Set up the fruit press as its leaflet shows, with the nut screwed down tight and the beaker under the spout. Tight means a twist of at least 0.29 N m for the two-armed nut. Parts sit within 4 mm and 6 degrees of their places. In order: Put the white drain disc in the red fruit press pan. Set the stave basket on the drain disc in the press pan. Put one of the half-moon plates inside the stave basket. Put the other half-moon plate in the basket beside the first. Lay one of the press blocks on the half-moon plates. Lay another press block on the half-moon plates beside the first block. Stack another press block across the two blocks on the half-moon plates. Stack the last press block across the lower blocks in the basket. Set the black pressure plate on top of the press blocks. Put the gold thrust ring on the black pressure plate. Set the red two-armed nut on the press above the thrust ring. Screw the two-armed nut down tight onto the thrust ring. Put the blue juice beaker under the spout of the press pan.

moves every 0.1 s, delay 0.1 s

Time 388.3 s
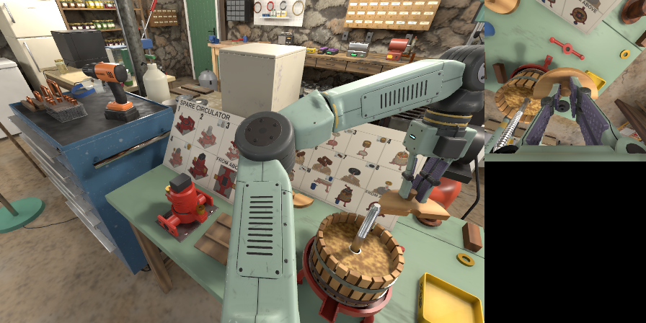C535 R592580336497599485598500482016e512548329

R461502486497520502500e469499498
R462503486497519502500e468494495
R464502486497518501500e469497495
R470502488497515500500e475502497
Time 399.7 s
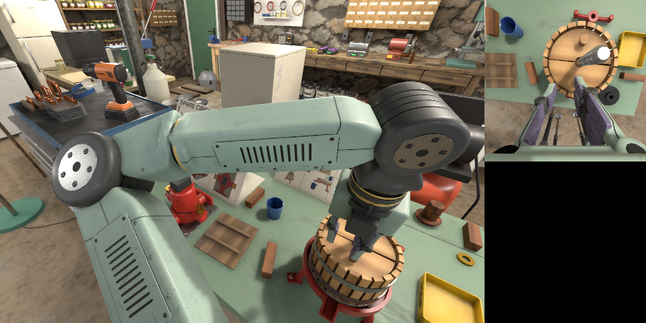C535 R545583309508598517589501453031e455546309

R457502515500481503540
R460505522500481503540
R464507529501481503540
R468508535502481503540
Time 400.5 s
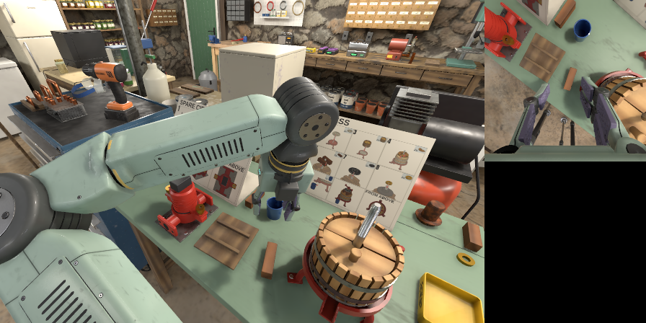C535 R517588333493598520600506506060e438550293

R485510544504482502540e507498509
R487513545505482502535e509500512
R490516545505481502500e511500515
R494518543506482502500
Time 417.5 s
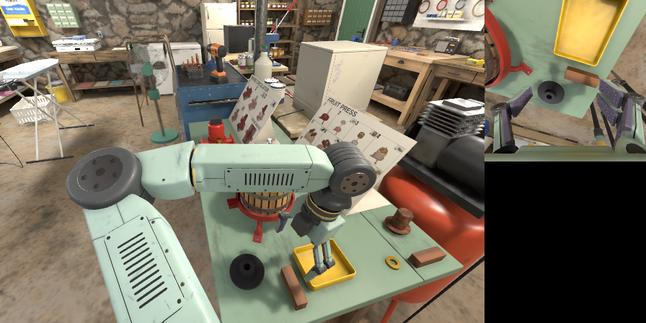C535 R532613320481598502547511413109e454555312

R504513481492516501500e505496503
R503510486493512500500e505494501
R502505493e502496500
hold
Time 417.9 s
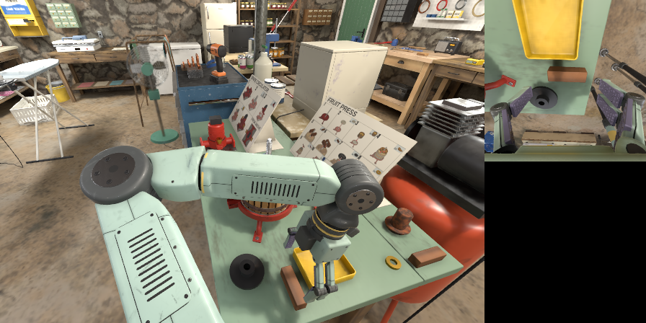C535 R534618313480598496527501404109e456556314

R500500500500500500500
hold
R499507500
R497521500
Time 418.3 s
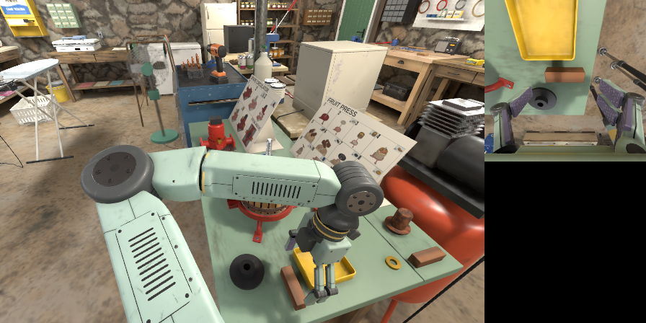C535 R534619312480598495526500403109e456555314

R497529500
R498528500500501500500
R499521500500501500494
R499515500
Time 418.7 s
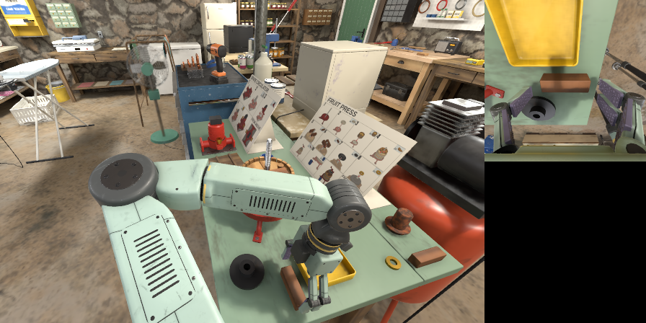C535 R533630312479598495526500403109e456560315

R499510500500500499460
R499505500500500499460
R500501500500500500460
R500500500500500500460
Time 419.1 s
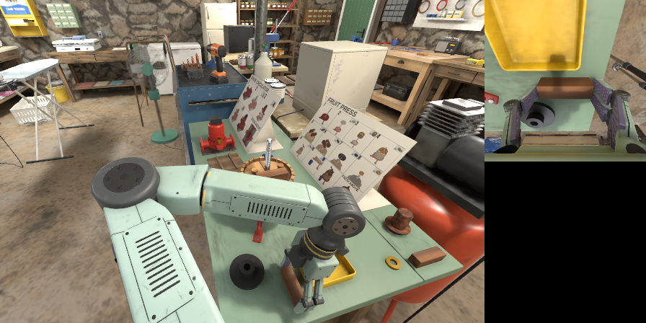C535 R533633312480598495526500403090e455562315

R500500500500500500490
R500500500500500500490
R500500500500500500490
hold
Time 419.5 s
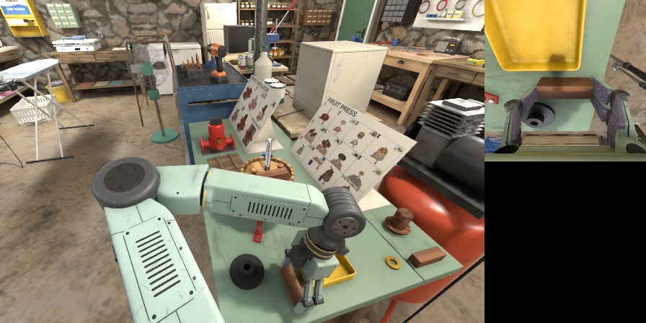C535 R533633312480598495526500403089e455562316

hold
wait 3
R501483502500496500500
R503465504501492499500
R506453510501487499500
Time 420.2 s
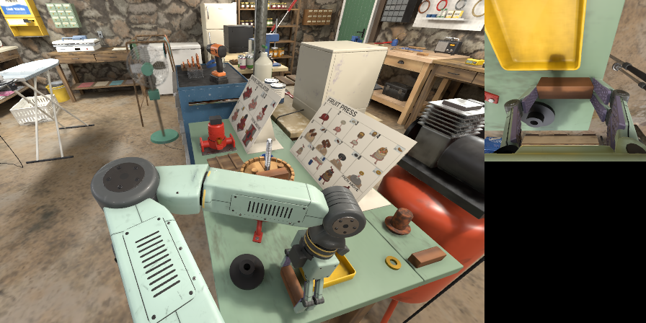C535 R533631312480598494527500404089e455561315

R509451514501483499500
R511449518501481499500
R511449519502481498500
R510450520501481498500
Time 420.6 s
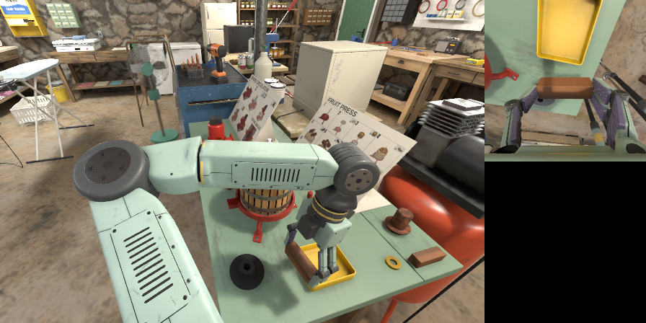C535 R536611318484598492548501412089e456551312

R510451521501481499500
R510451523501481499500
R509452526501481499500
R507458533500481499500e517485502
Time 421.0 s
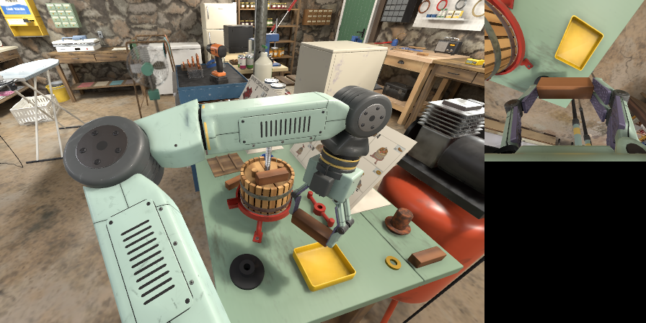C535 R540590327488599490570501428089e460540310

R506465541500480499500e519500512
R504478547500481500500e520506516
R502488552500481500500
R500496554500481500500
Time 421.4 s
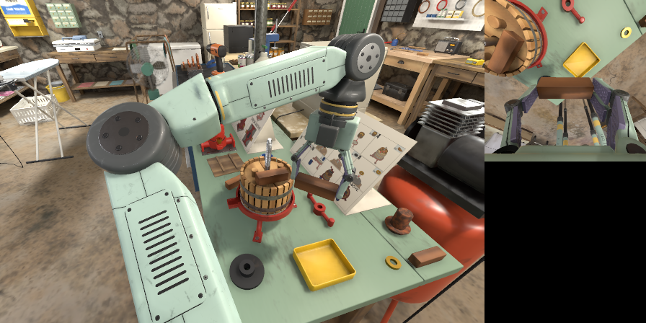C535 R543575343493599487587499450089e468538313

R499501555501481500500
R498504556501481500500
R497506557500480500500
R492508555500481500500
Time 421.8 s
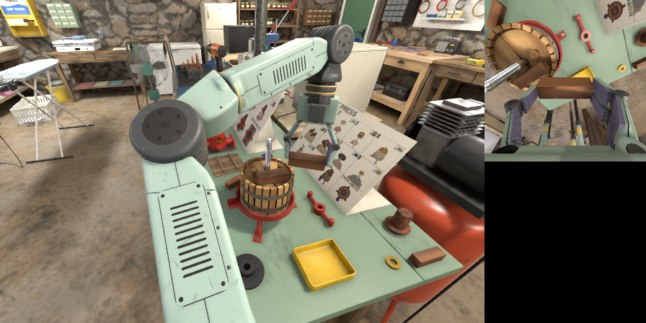C535 R542575365497599484597499475089e478539319

R485509551500481500500
R471510539500481501500e508505505
R460511523499481501500
R457509508499483501500
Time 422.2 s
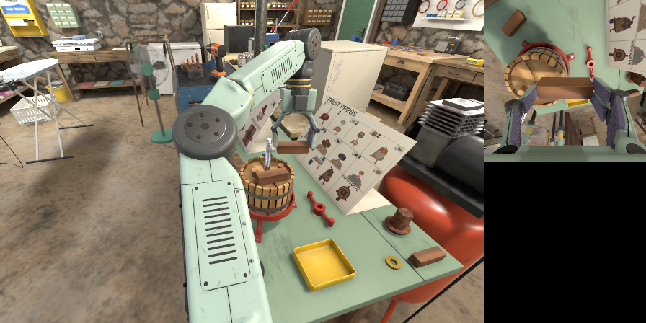C535 R536578385502598481600499503089e487543324

R459508498499485500500
R468506494499489500500
R476504495498492501500
R487502497498495501500
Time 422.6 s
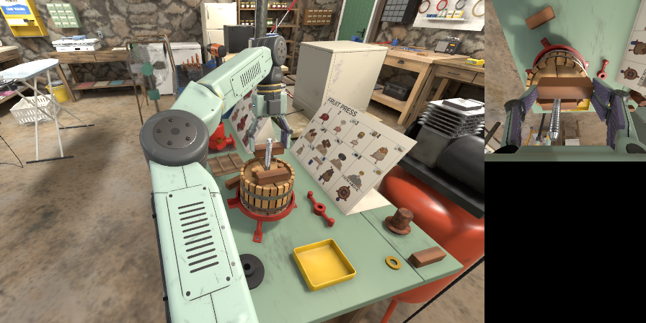C535 R520581386506598481597499525089e475544320

hold
R500500500500500500500
hold
R500502499
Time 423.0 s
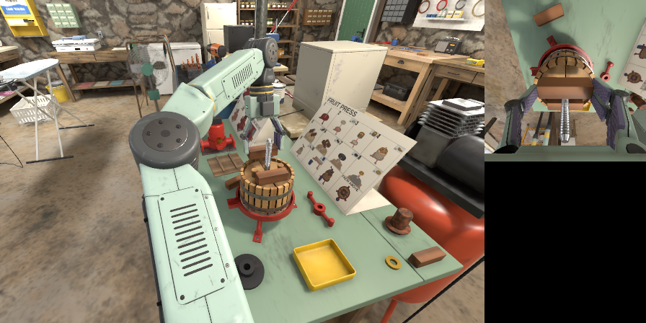C535 R516582385506598480596500529089e473544319

R501508496
R502515493501501500500
R502516494
R501513497
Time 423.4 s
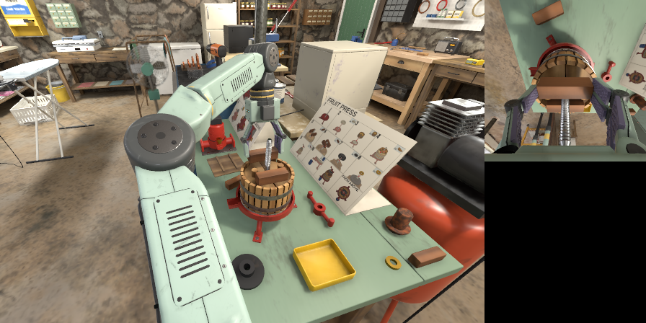C535 R517585384506598480596500528089e470545318

R500511500
R500511500
R500507500
hold
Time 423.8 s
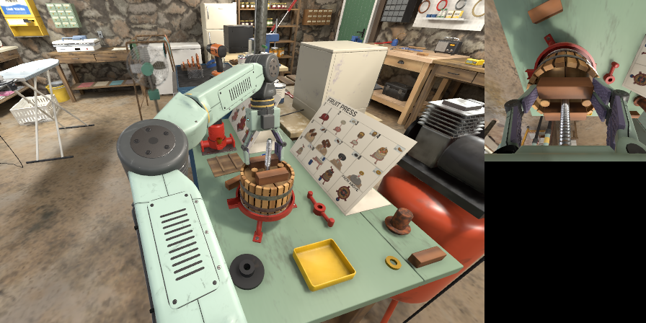C535 R517591383506598481596500528089e468547318

R500501500
hold
R500501500500500500514
hold
hold
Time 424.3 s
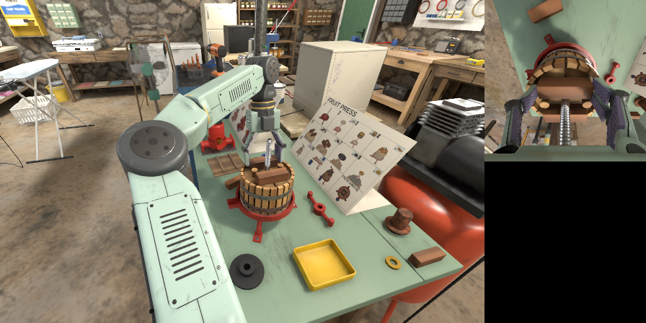C535 R517591383505598481596500528090e468547318

hold
hold
hold
R501497501
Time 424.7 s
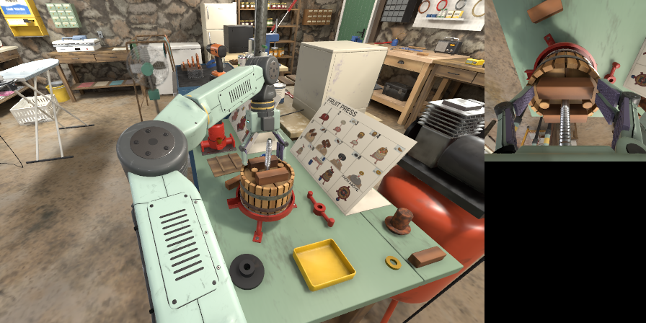C535 R517591383506598481596500528103e468547318

R504483502501502499500
R510470503502505497500
R525471506503509494500
R538481510504514493460
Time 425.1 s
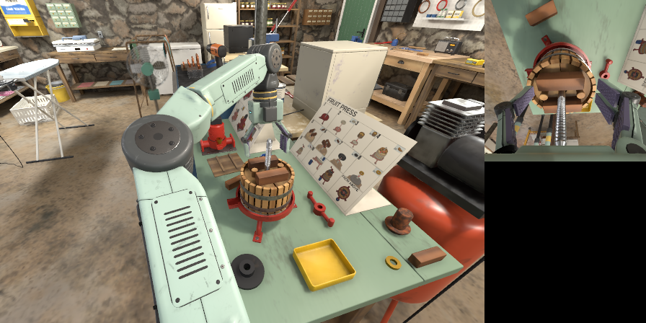C535 R520583384508598482597497523103e471545318

R547491509505516492460
R548498504506516492460
R549504497507517491500
R547510491507517492500
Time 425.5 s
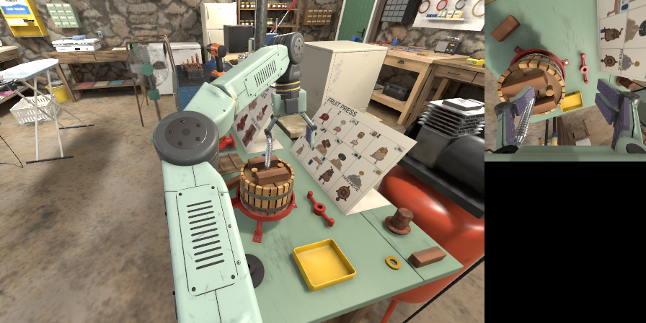C535 R539580387515598487599485500103e480545323

R545514485507516492500
R544516482508516492460
R542517479508516492460
R540518478508516492460
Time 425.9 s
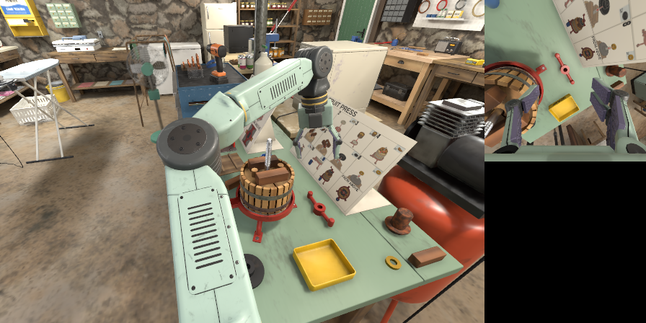C535 R556585381522597492595477477089e481549324

R540518478508516492464
R541519477508516492500
R540518477509516493500
R539519476510516494500
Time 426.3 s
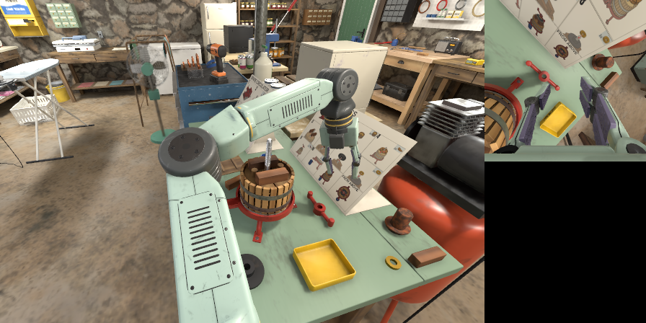C535 R575593371532595498582471451048e480554326

R538519474510516494500
R536520472510515494500
R534520470510515494500
R533520468511516494500
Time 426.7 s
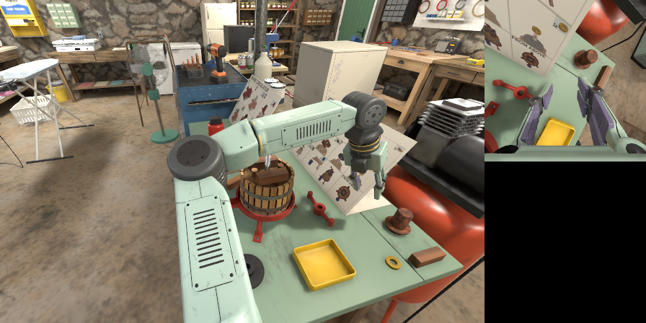C535 R591601360540592504566474430044e482559328

R531519467511516495500
R529519465511515495500
R527519465511514495500
R526519464512514495500
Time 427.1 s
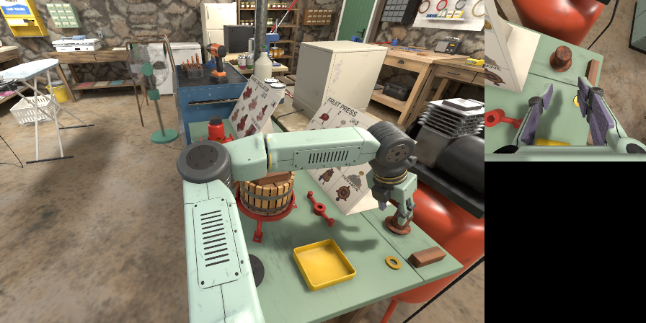C535 R603609346547588509547483413044e484562330

R524518465512514496500
R522517467511513496500
R517513475508509497500
R513510481506507498500
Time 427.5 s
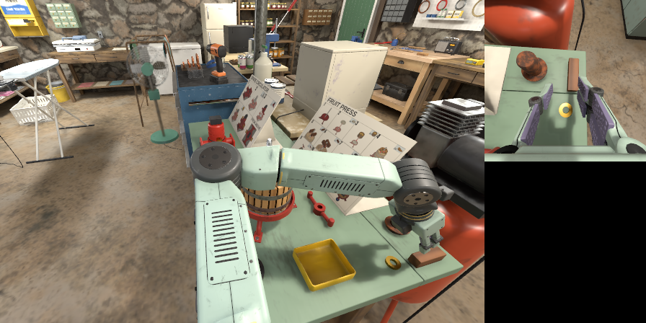C535 R613617332554583513529496404044e489564332

R507505490504504499500
hold
R500500500
hold
R500502500
